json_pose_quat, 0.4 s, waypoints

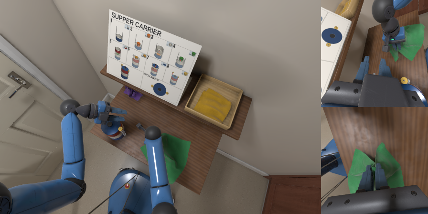R 442 70 110, 3 9 -100, 100 -1 3, 12. L 447 222 324, 45 -71 -54, -77 0 -64, 28. Base. Camera 293 -52 1037, 36 17 -92, 47 -88 2
{"right": {"position": [0.442, 0.070, 0.110], "rotation": [0.022, -0.708, -0.705, -0.045], "gripper": 0.012}, "left": {"position": [0.447, 0.222, 0.324], "rotation": [0.034, 0.520, -0.707, 0.479], "gripper": 0.028}, "base": [0.000, 0.000, 0.000]}

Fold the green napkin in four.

{"right": {"position": [0.445, 0.046, 0.142], "rotation": [0.045, -0.702, -0.704, -0.100], "gripper": 0.007}, "left": {"position": [0.446, 0.222, 0.325], "rotation": [0.030, 0.524, -0.706, 0.476]}, "base": [0.000, 0.001, 0.000]}
